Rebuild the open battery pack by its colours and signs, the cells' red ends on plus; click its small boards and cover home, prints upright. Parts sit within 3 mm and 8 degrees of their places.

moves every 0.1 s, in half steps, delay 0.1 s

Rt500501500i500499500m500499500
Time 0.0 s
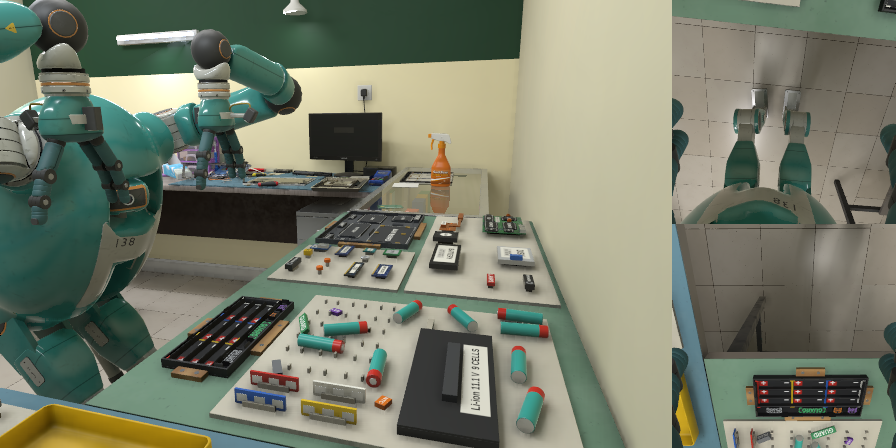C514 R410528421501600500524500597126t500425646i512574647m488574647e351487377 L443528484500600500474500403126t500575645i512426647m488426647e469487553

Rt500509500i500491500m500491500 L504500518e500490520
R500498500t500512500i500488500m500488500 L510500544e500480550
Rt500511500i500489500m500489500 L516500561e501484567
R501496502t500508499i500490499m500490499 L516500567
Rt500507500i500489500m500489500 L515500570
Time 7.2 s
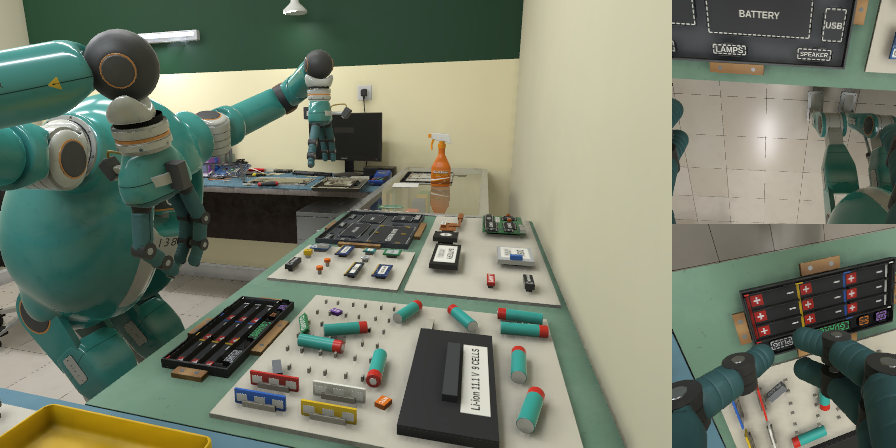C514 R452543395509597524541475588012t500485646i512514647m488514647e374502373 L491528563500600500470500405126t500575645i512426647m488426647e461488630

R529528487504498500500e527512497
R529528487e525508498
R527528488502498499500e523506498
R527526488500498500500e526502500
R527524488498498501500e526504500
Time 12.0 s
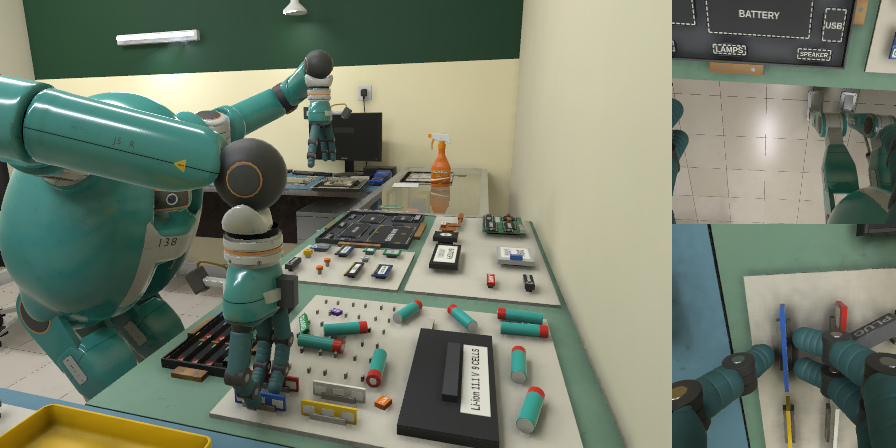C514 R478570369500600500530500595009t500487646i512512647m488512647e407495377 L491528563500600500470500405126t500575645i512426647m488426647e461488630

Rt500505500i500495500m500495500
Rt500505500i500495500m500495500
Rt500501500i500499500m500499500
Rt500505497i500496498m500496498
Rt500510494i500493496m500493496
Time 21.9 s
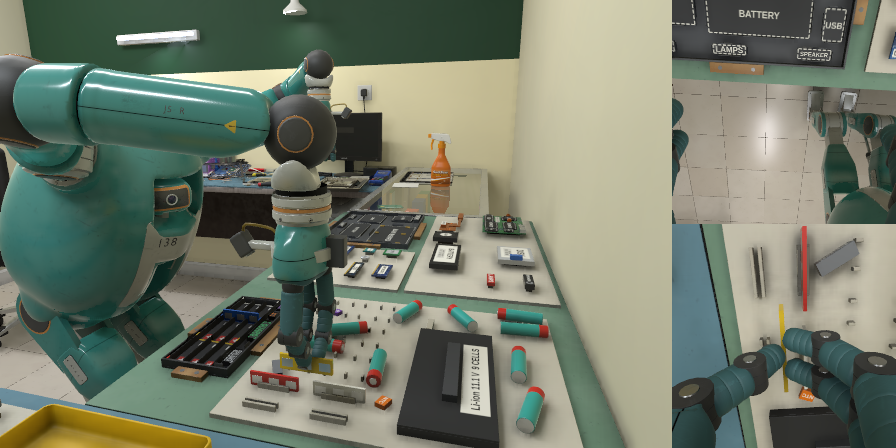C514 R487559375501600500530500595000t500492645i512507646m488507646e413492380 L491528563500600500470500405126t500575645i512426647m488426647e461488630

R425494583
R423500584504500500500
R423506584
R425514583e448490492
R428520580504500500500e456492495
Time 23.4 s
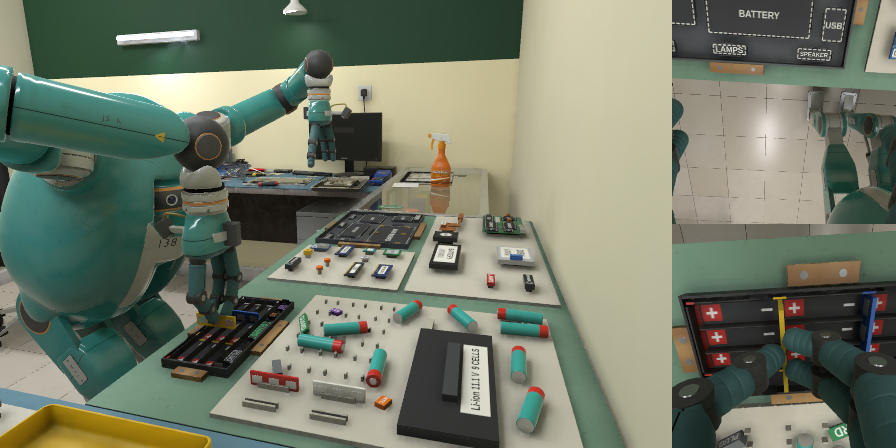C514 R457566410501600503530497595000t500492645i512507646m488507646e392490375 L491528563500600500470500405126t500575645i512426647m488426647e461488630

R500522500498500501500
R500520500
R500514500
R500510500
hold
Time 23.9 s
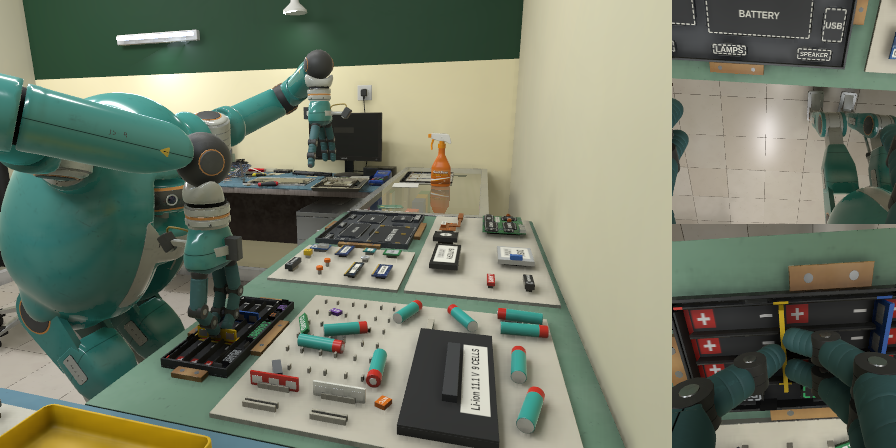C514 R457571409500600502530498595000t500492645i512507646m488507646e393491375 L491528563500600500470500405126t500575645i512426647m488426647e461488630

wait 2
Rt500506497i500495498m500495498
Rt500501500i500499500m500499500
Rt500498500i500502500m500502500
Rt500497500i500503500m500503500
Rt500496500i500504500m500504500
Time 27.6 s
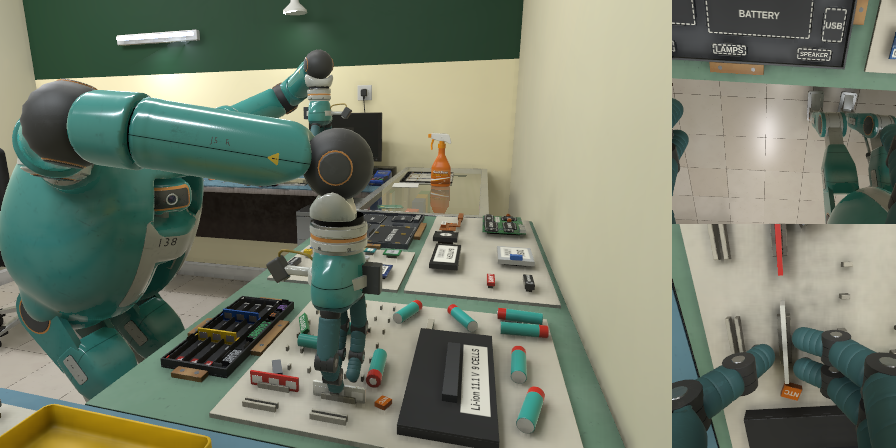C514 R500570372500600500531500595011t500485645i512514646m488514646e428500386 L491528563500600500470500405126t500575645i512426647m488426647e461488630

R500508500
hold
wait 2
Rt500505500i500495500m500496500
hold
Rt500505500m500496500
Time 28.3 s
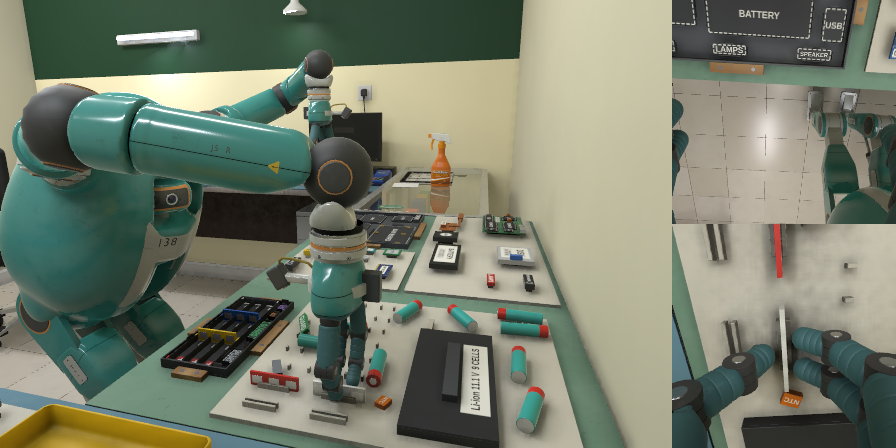C514 R500571372500600500530500595008t500487646i512512647m488512646e428501386 L491528563500600500470500405126t500575645i512426647m488426647e461488630

Rt500505500i500495500m500495500
Rt500505500i500495500m500495500
Rt500501500i500495500m500495500
Rt500503498i500498499m500498499
Rt500508496i500495497m500495497
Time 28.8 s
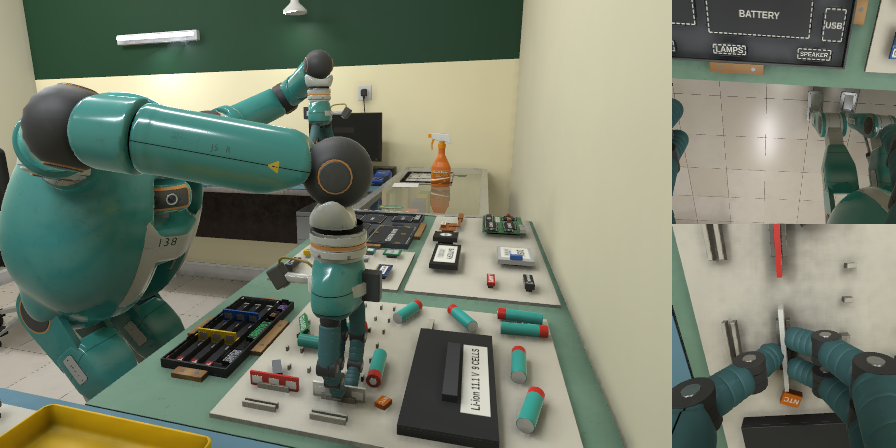C514 R500570372500600500530500595000t500490646i512508647m488508647e428501386 L491528563500600500470500405126t500575645i512426647m488426647e461488630

Rt500514493i500492495m500492496
R500500500i500491495m500492496
R500496500i500490496m500491496
R500490500i500490496
R500480500e501484502
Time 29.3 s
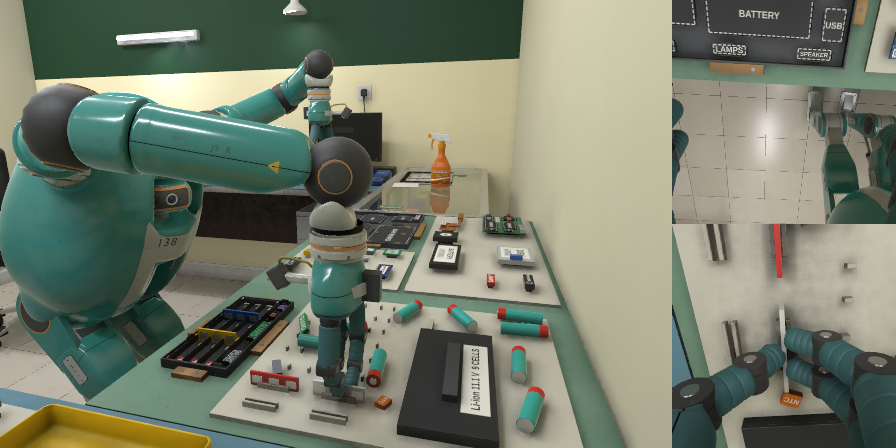C514 R500570372500600500530500595000t500492645i512508646m488508646e428500386 L491528563500600500470500405126t500575645i512426647m488426647e461488630

R500470500
R492464517
R478464545501500502500
R465470570
R454476590502500499500
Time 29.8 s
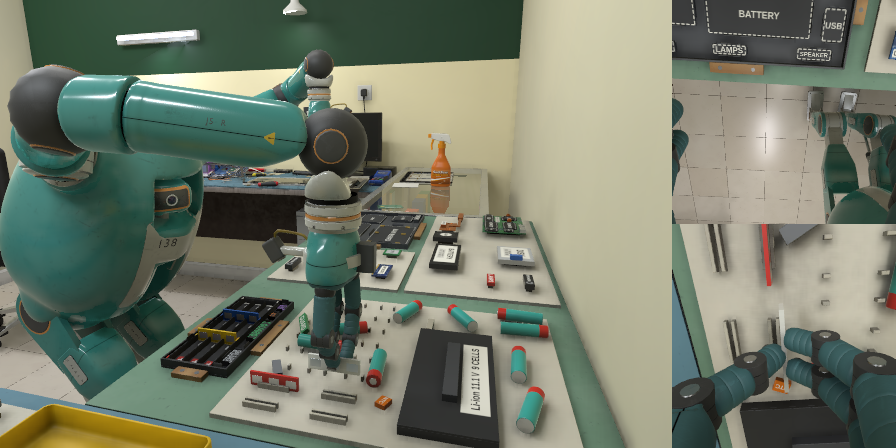C514 R497562379500600500530500595000t500492645i512507646m488508646e422494384 L491528563500600500470500405126t500575645i512426647m488426647e462488630

R449484603
R448492606e470476491
R450496605503500501500
R449500608504500500500
R448506606
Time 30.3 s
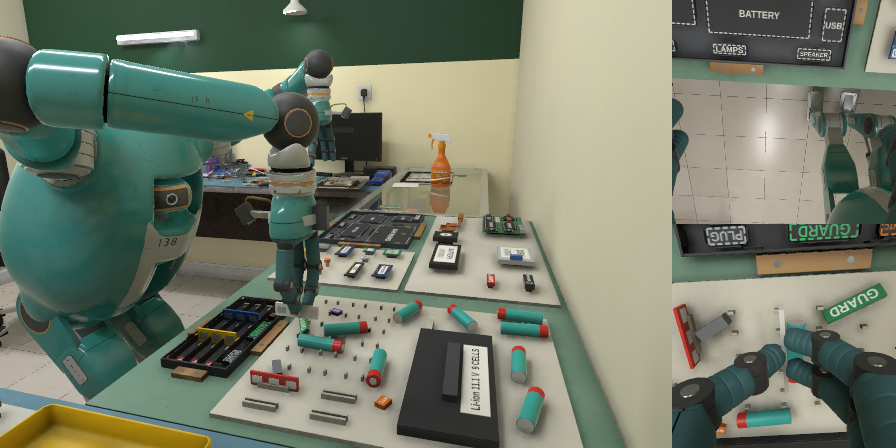C514 R484559407501600501530499595000t500492645i512507646m488508646e414489381 L491528563500600500470500405126t500575645i512426647m488426647e461488630

R450510605
R449514603503500501500
R450518600504500500500e521492513
R459520586
R472518560
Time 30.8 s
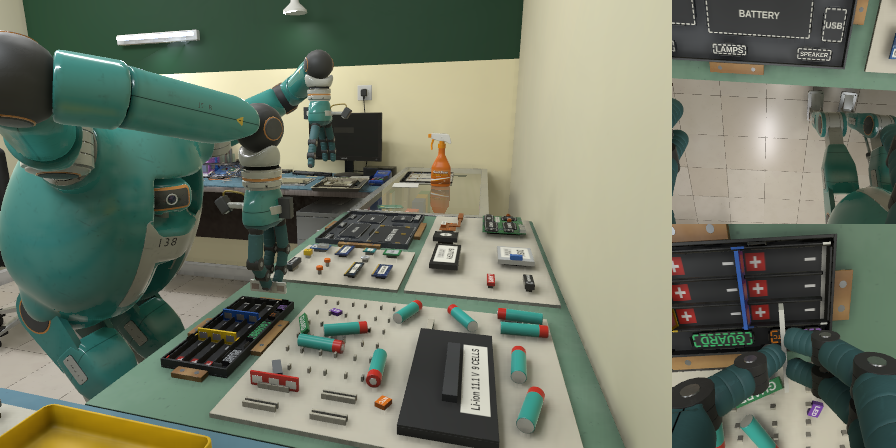C514 R470562436501600503530497595000t500492645i512507646m488508646e419487384 L491528563500600500470500405126t500575645i512426647m488426647e462488630

R485512535
R493506514
hold
hold
hold
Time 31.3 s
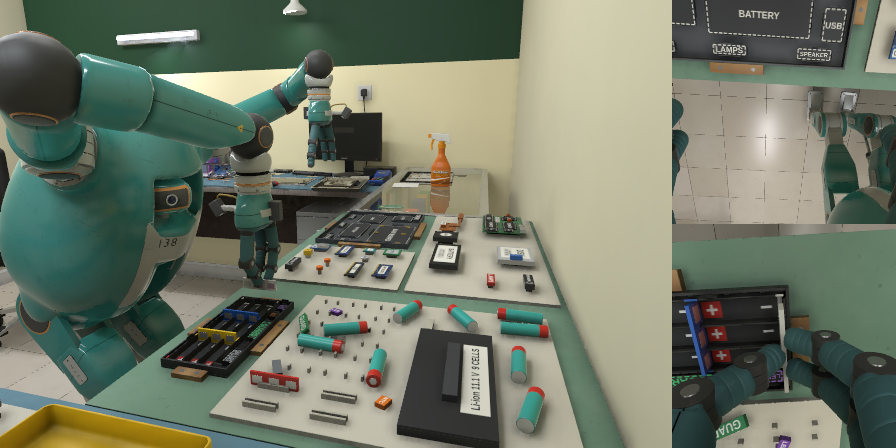C514 R467565442501600504530496595000t500492645i512507646m488508646e421488385 L491528563500600500470500405126t500575645i512426647m488426647e461488630

R501504497500502500500
R499508498498504501500
R500514500
R500520500498500501500
R500522500498500501500
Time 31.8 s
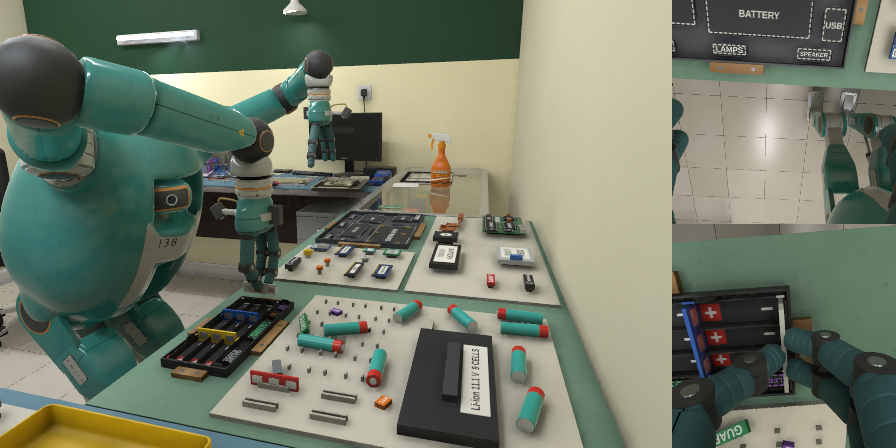C514 R467568442500600502532498595000t500492645i512507646m488508646e422489385 L491528563500600500470500405126t500575645i512426647m488426647e461488630

R500518500497500499500
R500514500
R500508500498500501500
R500504500
hold
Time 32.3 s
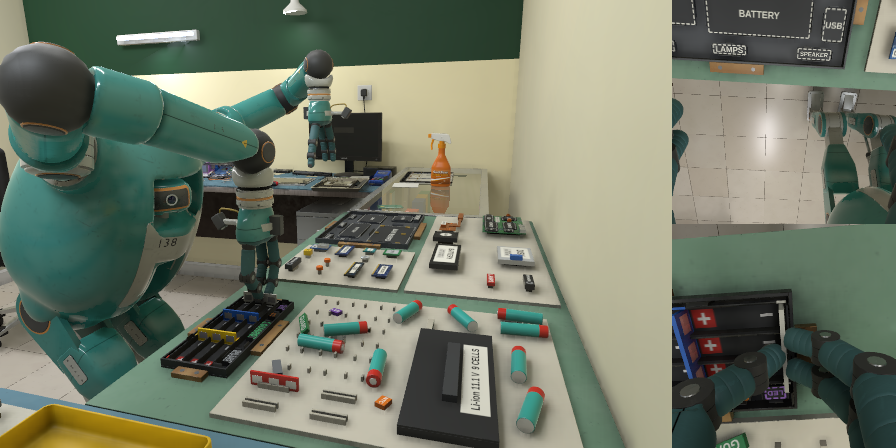C514 R467571442500600501532499595000t500492645i512507646m488508646e424491385 L491528563500600500470500405126t500575645i512426647m488426647e461488630

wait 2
Rt500506498i500495498m500495498
Rt500501500i500499500m500499500
Rt500498500i500502500m500502500
Rt500497500i500503500m500503500
Rt500496499i500504499m500504499
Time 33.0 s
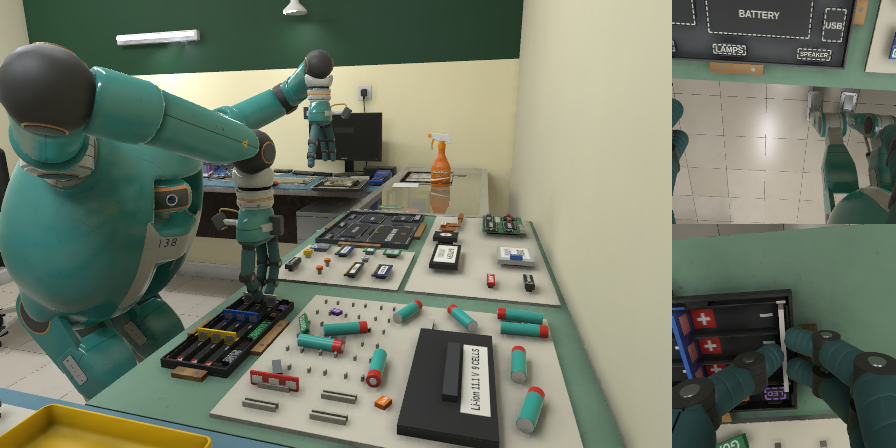C514 R467571442500600501532499595001t500491646i512509647m488509647e424491385 L491528563500600500470500405126t500575645i512426647m488426647e461488630

Rt500492500i500508500m500508500
Rt500492500i500508500
hold
Rm500503500
hold
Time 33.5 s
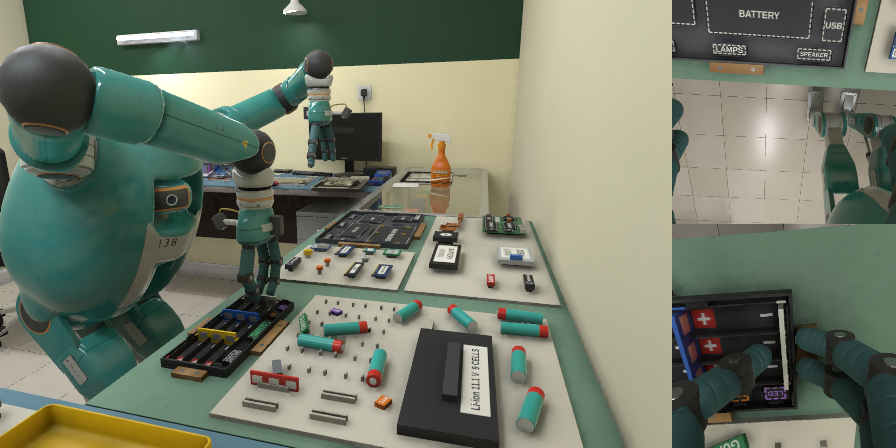C514 R467571442500600501532499595018t500482645i512517646m488517647e424491385 L491528563500600500470500405126t500575645i512426647m488426647e461488630

R500494500
R500482500
R508470488502500499500
R521458464504502498500
R537456440505504498500
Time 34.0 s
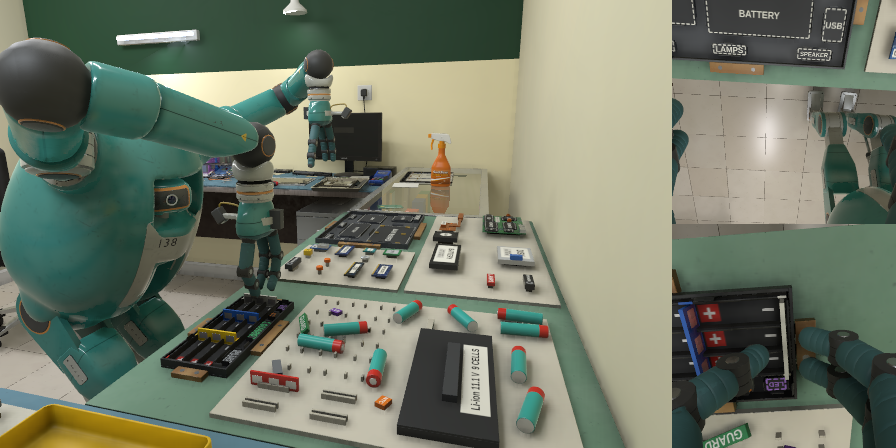C514 R469566440501600502532498595020t500481645i512518646m488518646e420489384 L491528563500600500470500405126t500575645i512426647m488426647e461488630

R550466419508504499500
R558480407508504499500e475498489
R560492404505504498500
R559504404505502498500
R556518408505502498500
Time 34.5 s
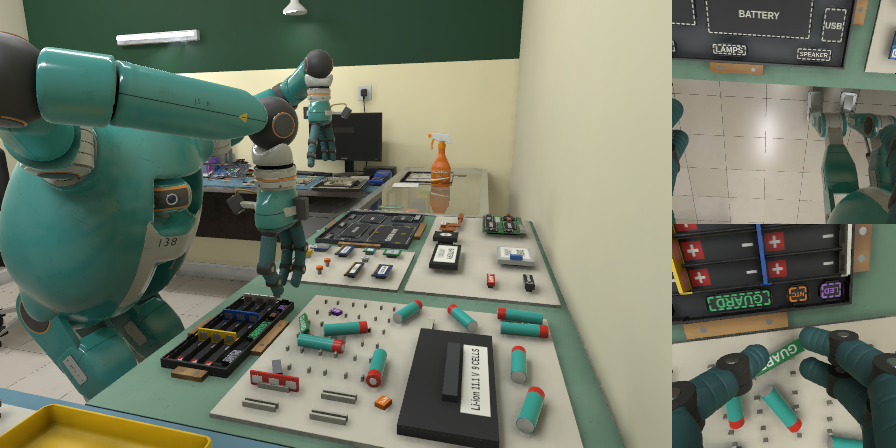C514 R483559416503600508536491593020t500481645i512518646m488518646e415490381 L491528563500600500470500405126t500575645i512426647m488426647e461488630

R549522422505504496500
R534522448
R519516470
R508508488498500501500
hold
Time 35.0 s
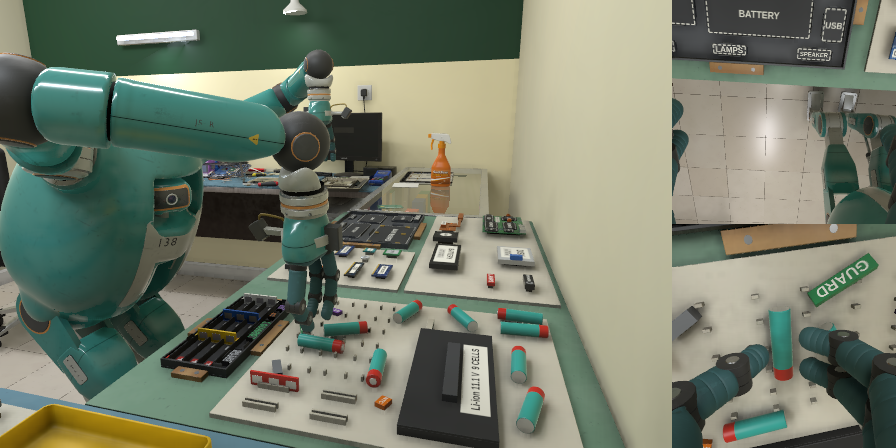C514 R492564401505599511537488592020t500481645i512518646m488518646e418494381 L491528563500600500470500405126t500575645i512426647m488426647e461488630

hold
hold
R501510502t500499500i500501500m500501500
R502520504
R502526504
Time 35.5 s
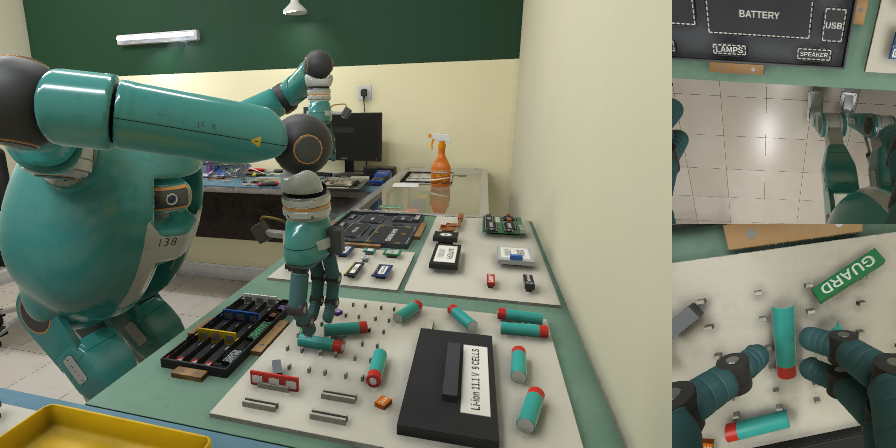C514 R493566401504599511537489592020t500481645i512518646m488518646e418495382 L491528563500600500470500405126t500575645i512426647m488426647e461488630

R502526504501498497500
R501522502
R501514502500500500500e506498504
R503508501
hold
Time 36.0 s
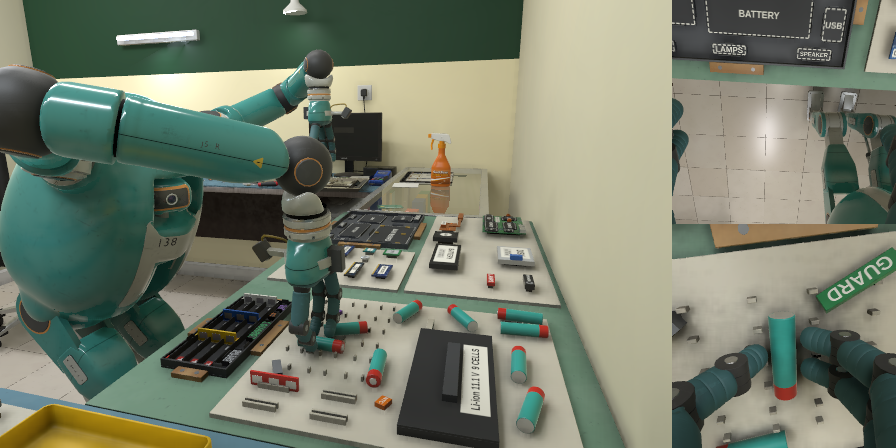C514 R493571402505599511536488592021t500480645i512519647m488519646e419496382 L491528563500600500470500405126t500575645i512426647m488426647e461488630

hold
hold
Rt500505500i500495500m500495500
hold
Rt500505500i500495500
Ri500495500m500495500
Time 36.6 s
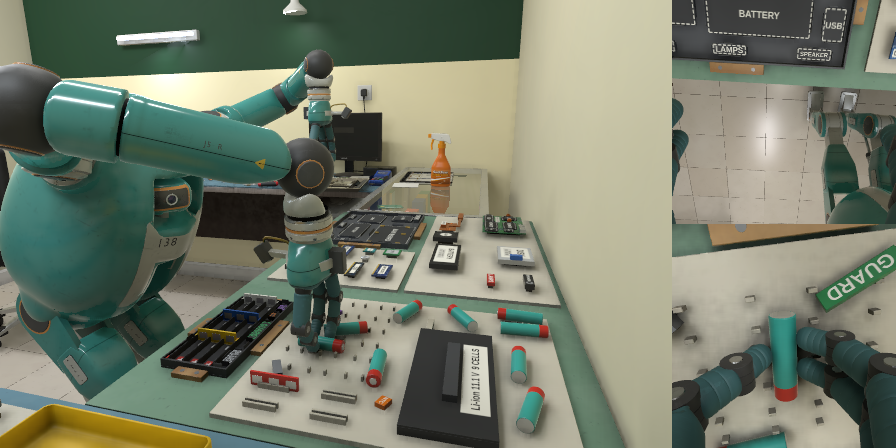C514 R493572402505599511537488592014t500484646i512515647m488515647e419496382 L491528563500600500470500405126t500575645i512426647m488426647e461488630

Rt500503499i500498499m500498499
Rt500508497i500495498m500495498
Rt500513494i500492496m500492496
Rt500513494i500491496m500491496
R500496500t500513494i500490496m500490496
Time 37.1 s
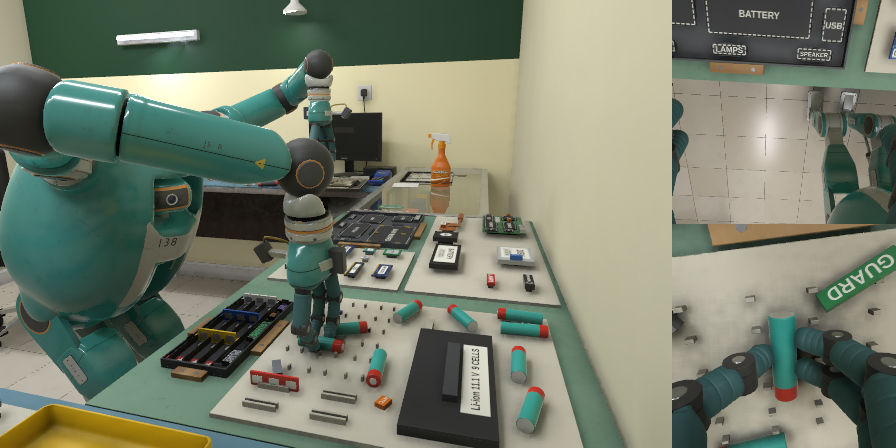C514 R493572402505599511537488592011t500486645i512514646m488514646e419496382 L491528563500600500470500405126t500575645i512426647m488426647e461488630

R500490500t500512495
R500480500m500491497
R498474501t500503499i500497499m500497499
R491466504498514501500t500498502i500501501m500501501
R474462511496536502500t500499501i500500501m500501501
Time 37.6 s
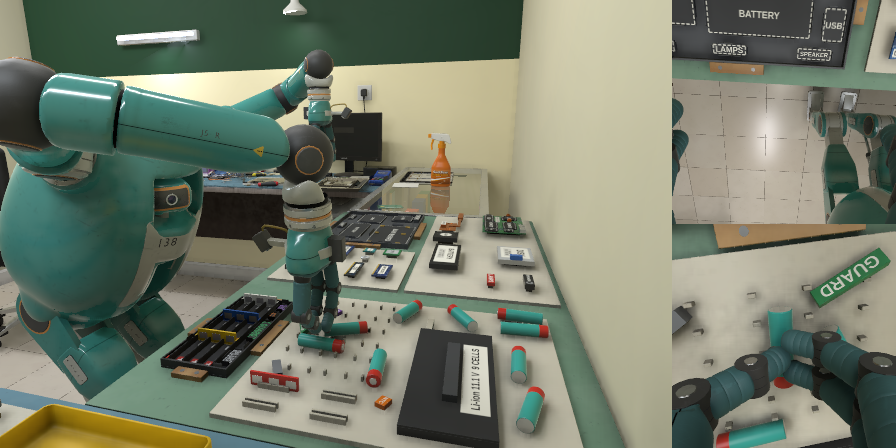C514 R492566402505599510540489591000t500494642i512507644m488507644e418494382 L491528563500600500470500405126t500575645i512426647m488426647e461488630

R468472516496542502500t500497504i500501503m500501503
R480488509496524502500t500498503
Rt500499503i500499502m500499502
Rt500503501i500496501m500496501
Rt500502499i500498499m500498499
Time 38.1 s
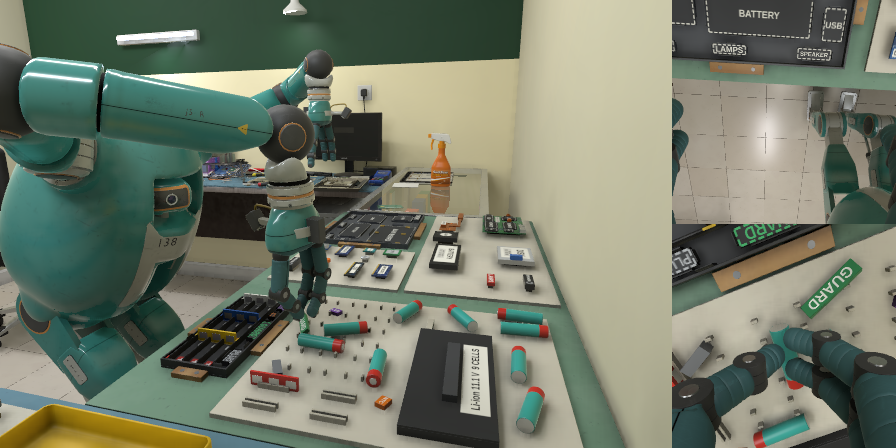C514 R488562404506600507557491582000t500492646i512507647m488507647e414491381 L491528563500600500470500405126t500575645i512426647m488426647e461488630

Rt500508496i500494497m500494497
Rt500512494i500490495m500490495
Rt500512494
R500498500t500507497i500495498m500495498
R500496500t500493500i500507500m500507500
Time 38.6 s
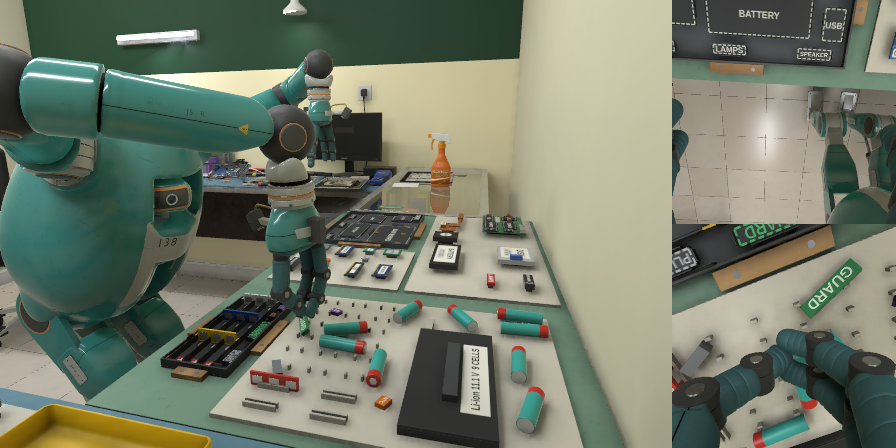C514 R488562404505600507557491582000t500497644i512503645m488504645e414491381 L491528563500600500470500405126t500575645i512426647m488426647e461488630

R500494500t500480502i500519502m500519502
R500492500t500477502i500522502m500522502
R500492500i500517501m500517501
R500492500i500509500m500509500
R500492500
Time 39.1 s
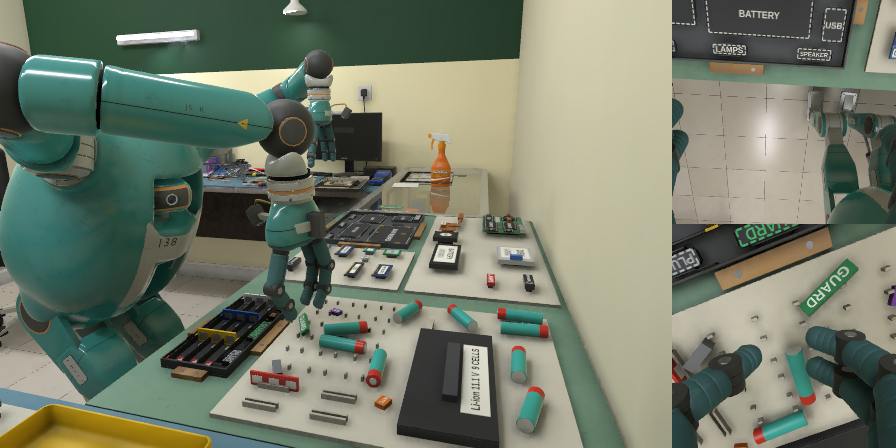C514 R488560404505600507557491582033t500474646i512524647m488524647e414491381 L491528563500600500470500405126t500575645i512426647m488426647e461488630

R500494500
R500496500
hold
hold
R505502498500496500500t500501500i500499500m500499500
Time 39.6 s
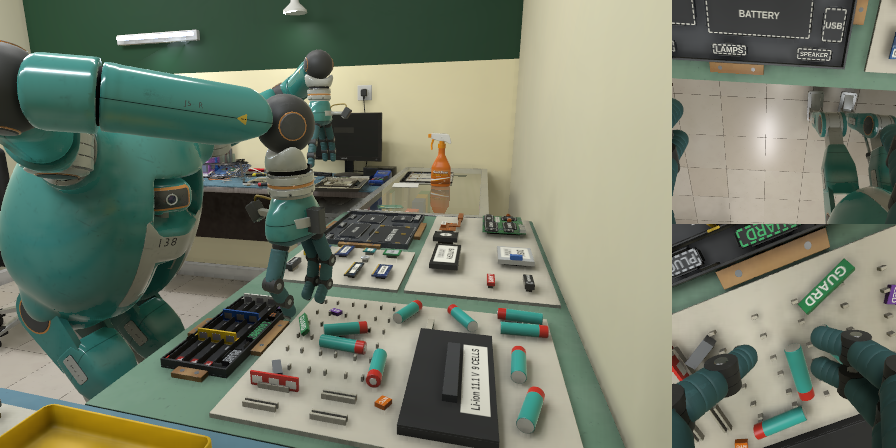C514 R488559404506600507557491582035t500473646i512526647m488526647e414490381 L491528563500600500470500405126t500575645i512426647m488426647e461488630

R533508490498468501500t500503500i500498500m500498500
R563516483497438503500t500507498i500495499m500495499
R566524482499434503500t500503499i500498499m500498499
R551528486500444500500t500500501i500499500m500499500
R527518492499466498500t500498501
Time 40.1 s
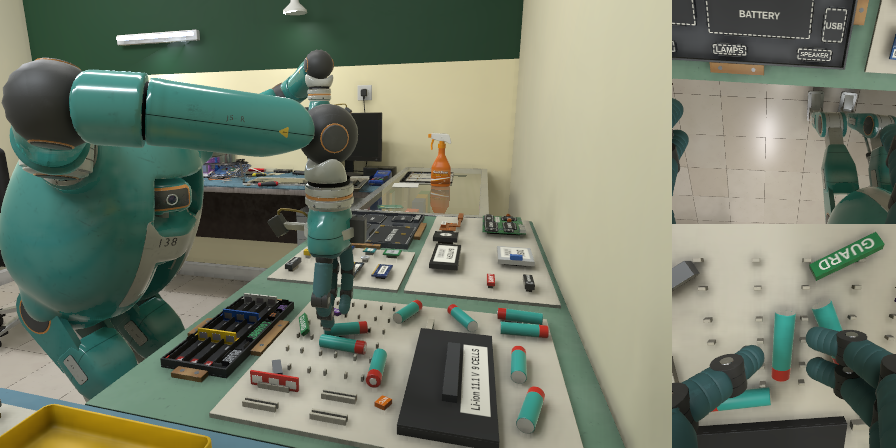C514 R501564400501600508515492599028t500478645i512523646m488523646e427496386 L491528563500600500470500405126t500575645i512426647m488426647e461488630

hold
hold
hold
R502512499e505494502
R502522499e503500503
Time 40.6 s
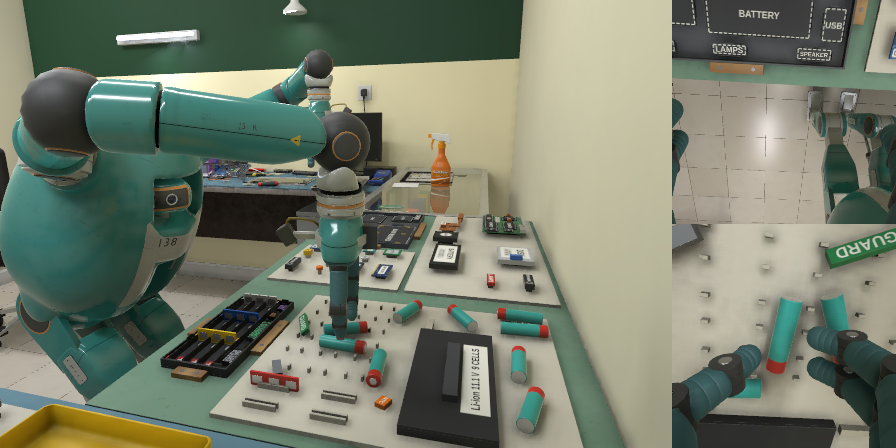C514 R502566400501600507510493599030t500476646i512523647m488523646e428496387 L491528563500600500470500405126t500575645i512426647m488426647e461488630

R503524501499498498500
R501526502
R502522504
R501516502
R500508500
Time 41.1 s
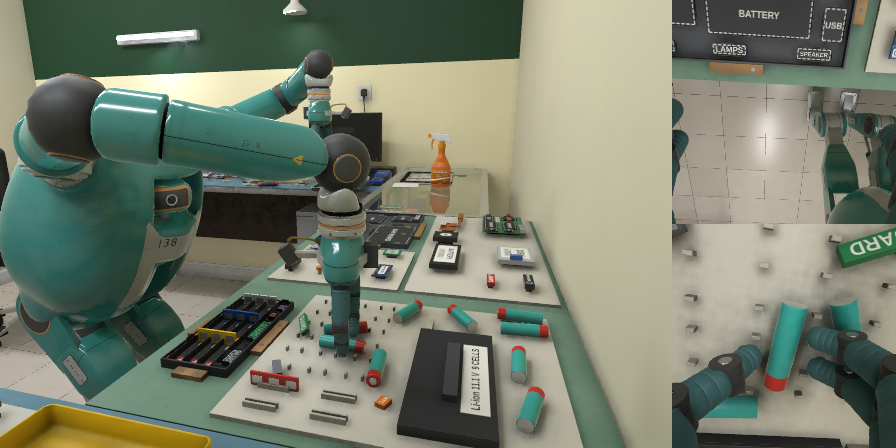C514 R502572400501600507509493599030t500476646i512523647m488523646e429499387 L491528563500600500470500405126t500575645i512426647m488426647e461488630

hold
hold
R500500500t500505500i500496500m500496500
Ri500495500m500495500
Rt500505500
Rt500505500i500495500m500495500
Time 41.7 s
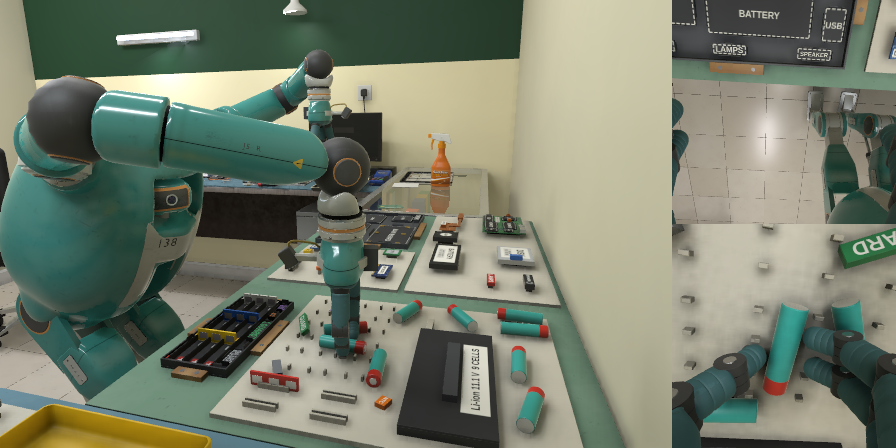C514 R502572400501600507509493599022t500481646i512519647m488519646e429499387 L491528563500600500470500405126t500575645i512426647m488426647e461488630

Rt500505500i500495500m500495500
Rt500505500i500495500
Rt500500499i500500499m500495500
Rt500499499i500500499m500495500
Rm500495500
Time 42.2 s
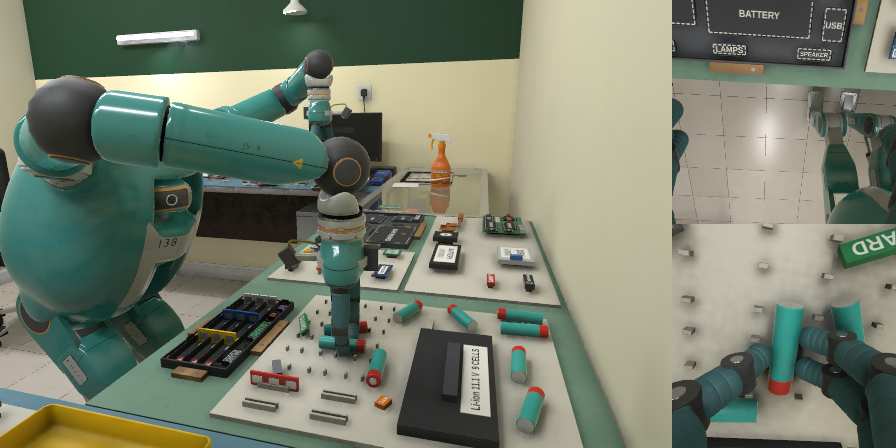C514 R502572400501600507509493599016t500483646i512518647m488514647e429499387 L491528563500600500470500405126t500575645i512426647m488426647e461488630

Rt500504499i500498499m500499499
Rt500509497i500494498m500497498
Rt500514495i500491497m500494496
R500498500t500513495i500490497m500491496
R500492500m500490496
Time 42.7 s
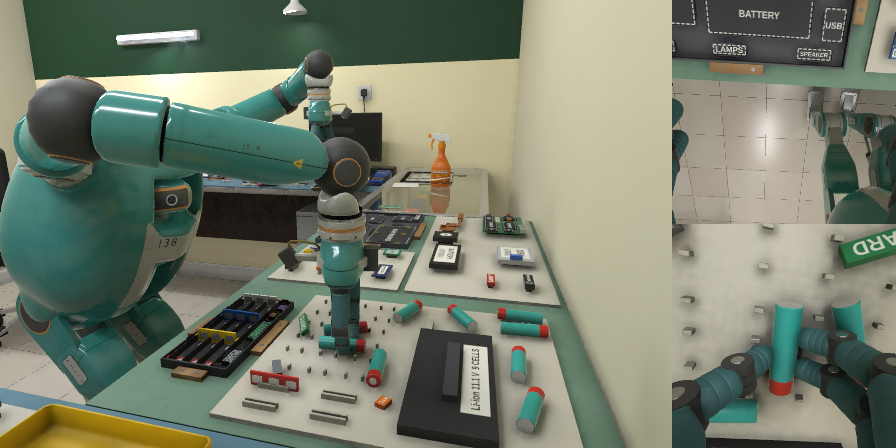C514 R502572400501600507509493599012t500485645i512516646m488513646e429499387 L491528563500600500470500405126t500575645i512426647m488426647e461488630

R500484500
R500476500
R496468502500506500500
R476464510498528501500
R453464518496554502500
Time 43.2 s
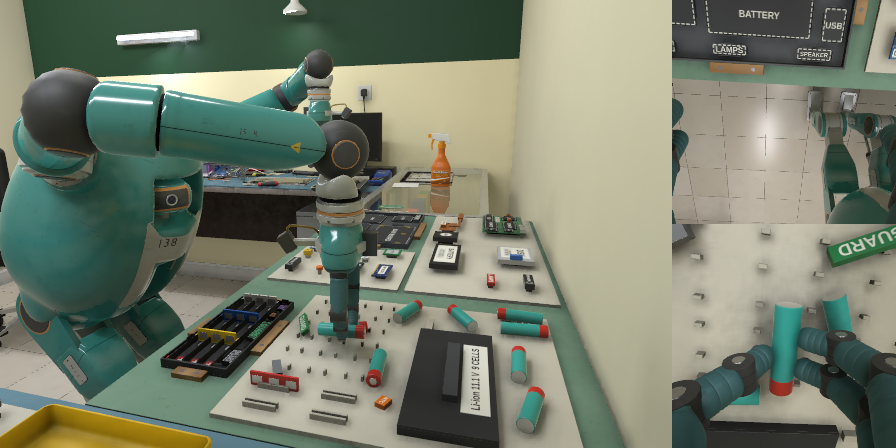C514 R500565401502600506519494598012t500485645i512516646m488513646e426496386 L491528563500600500470500405126t500575645i512426647m488426647e461488630

R430470524496576502500e444462477
R415480531496588502500
R410488533497592503500
R410498533497594503500
R410504533499594503500
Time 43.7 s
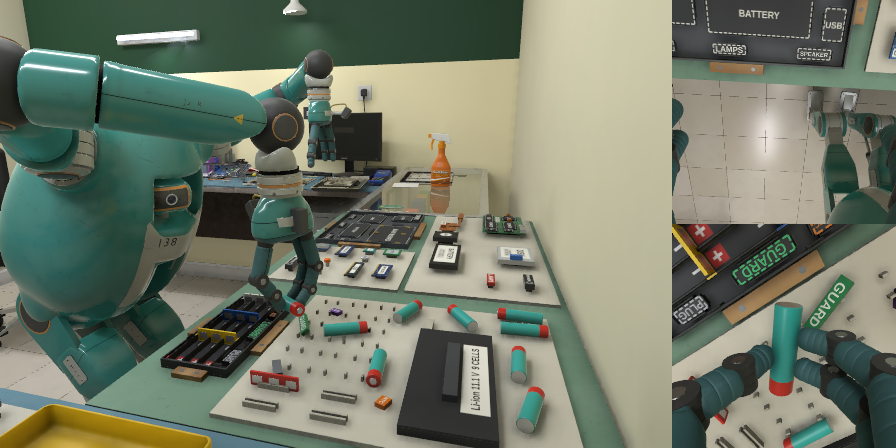C514 R478560409503600501584497555012t500485645i512516646m488513646e409488379 L491528563500600500470500405126t500575645i512426647m488426647e461488630

R410510533500594504500
R413516531500592504500e454494490
R420520531502586504500e460494494
R440520522501566502500
R463516514501544502500
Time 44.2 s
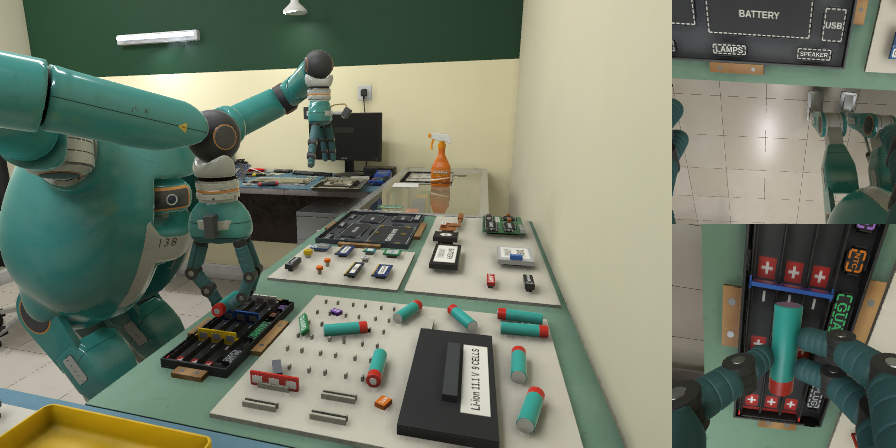C514 R456564418501600500598499480012t500485645i512516646m488513646e397487377 L491528563500600500470500405126t500575645i512426647m488426647e461488630

R481510506501524502500
hold
hold
hold
R501504502500486500500
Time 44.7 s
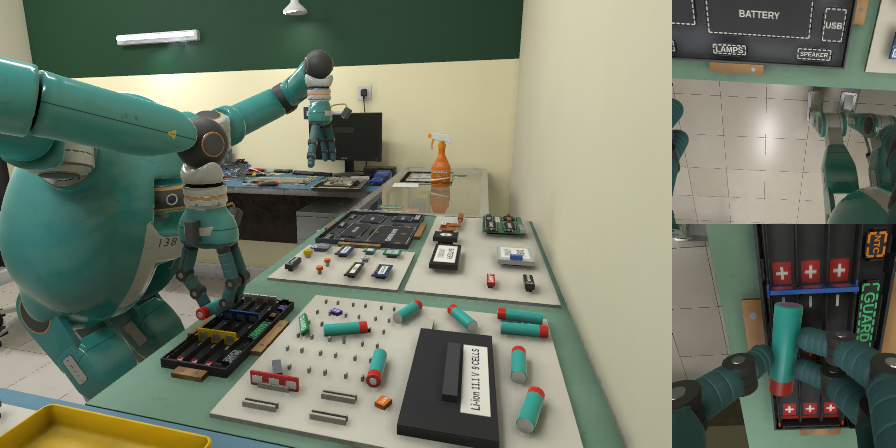C514 R454566419500600500595500469012t500485645i512516646m488513646e396488376 L491528563500600500470500405126t500575645i512426647m488426647e461488630

R501508502500476500500
R502512499500480500500
R502514499
R500516500502498499500
R500516500
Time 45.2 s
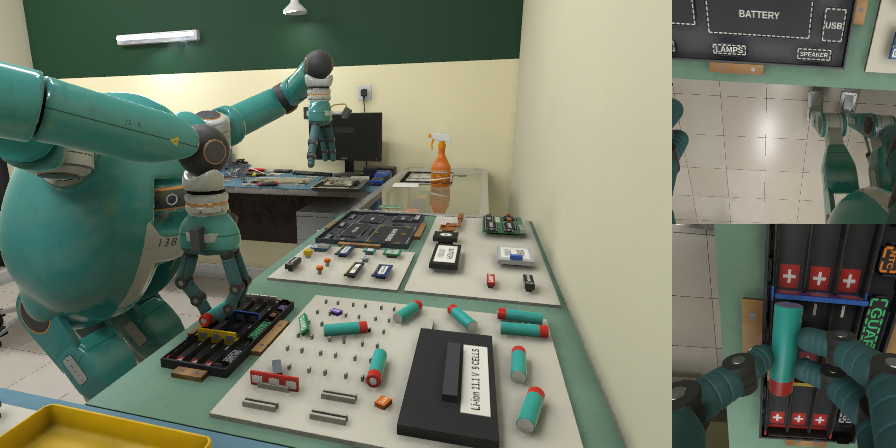C514 R454569419500600500598500482012t500485645i512516646m488513646e397489376 L491528563500600500470500405126t500575645i512426647m488426647e461488630

R500512500
R500506500
Rt500510496i500490496
hold
hold
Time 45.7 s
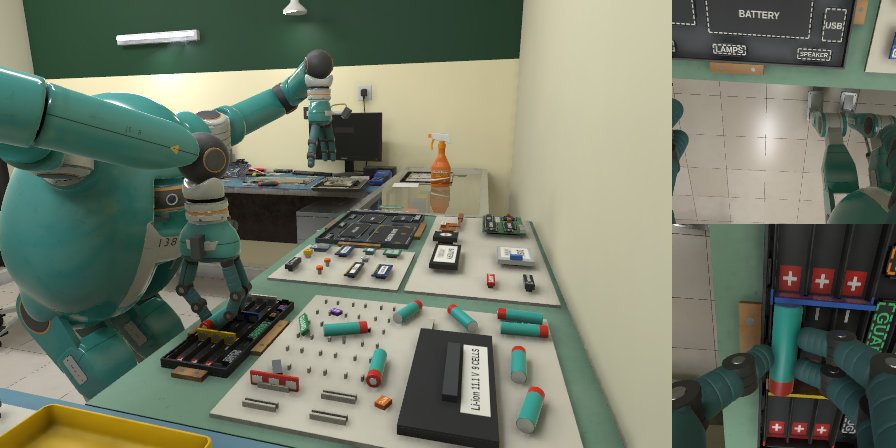C514 R454571419500600501598500482012t500485645i512516646m488513646e397489376 L491528563500600500470500405126t500575645i512426647m488426647e461488630

R500500500
Rt500505498i500495498m500495498
Rt500501500i500500501m500500501
R500494500t500499500i500502500m500502500
R500482500t500499500
R507468490500514500500
R520458476500540500500t500499500i500499500m500502500
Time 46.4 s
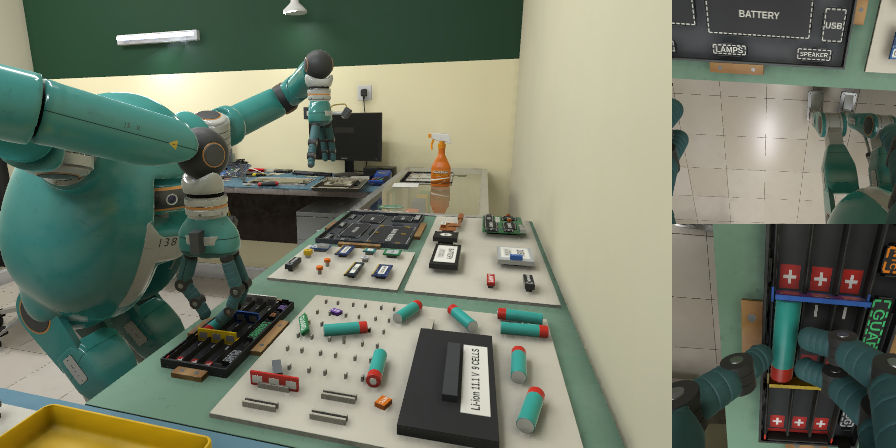C514 R454567418500600501598500478015t500484645i512517646m488515646e396489376 L491528563500600500470500405126t500575645i512426647m488426647e461488630

R534458457498564501500t500498500m500502500
R545462439498578501500i500500501m500502500
R554472428500586500500e511492504
R556484423500588500500e518492505
R556492423498588501500
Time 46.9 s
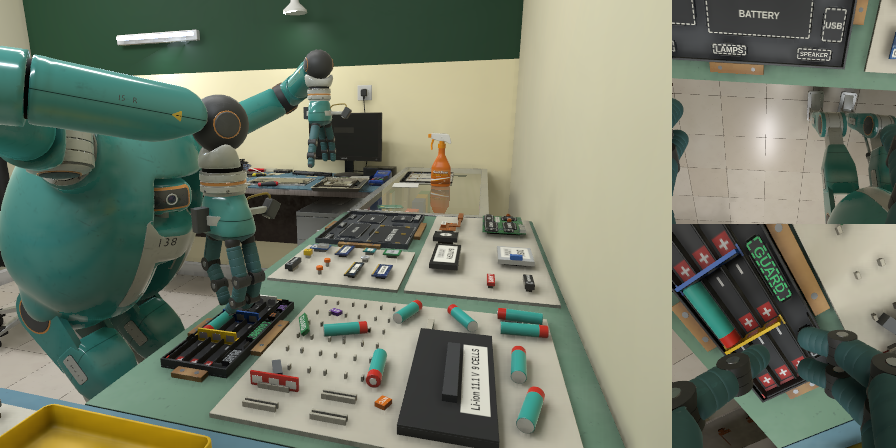C514 R467558401500600501558501418018t500482645i512518647m488517646e397487377 L491528563500600500470500405126t500575645i512426647m488426647e461488630

R558500422497588499500
R557508425497586499500
R555516426497584499500
R547520438497572499500
R532520458497552499500e530506509
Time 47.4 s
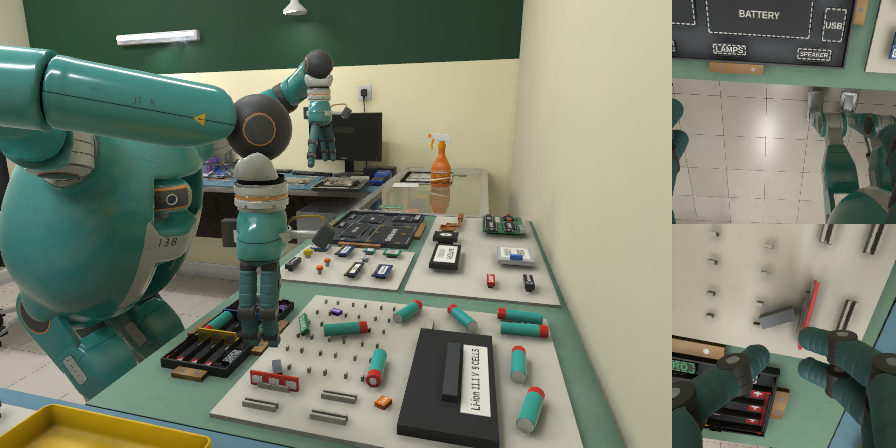C514 R481561381500600500483500402018t500482645i512518647m488517646e408490379 L491528563500600500470500405126t500575645i512426647m488426647e461488630

R516514478499530498500e516498506
R507504490e505498502
Re502502499
hold
hold
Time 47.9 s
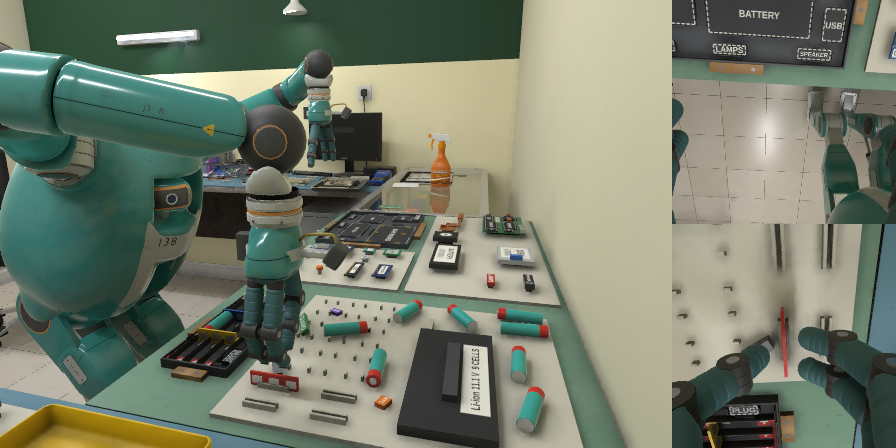C514 R483563378500600500470500405018t500482645i512518647m488517646e410490379 L491528563500600500470500405126t500575645i512426647m488426647e461487630

R502510499i500499500
R504522498t500505498i500496498m500497499
R502528499498498501500t500501500i500499500m500500501
R502528499t500505498i500496498m500497499
R500522500t500508497i500493498m500494498
